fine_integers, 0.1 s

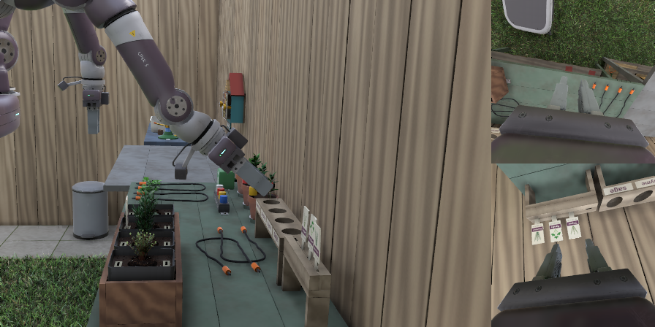R 684 -240 258, 77 1 -64, -1 100 1, 47. L 273 451 263, 0 1 -100, 0 100 1, 24. Base. Camera 510 -1255 495, 14 97 -19, 99 -13 4
68406,-24024,25779,-77,22654,130,4657,27270,45132,26295,30,31413,127,2377,0,0,0

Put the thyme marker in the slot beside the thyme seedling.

72272,-23961,23870,-54,22606,138,4657,27265,45146,26285,29,31424,105,2377,0,2,-1
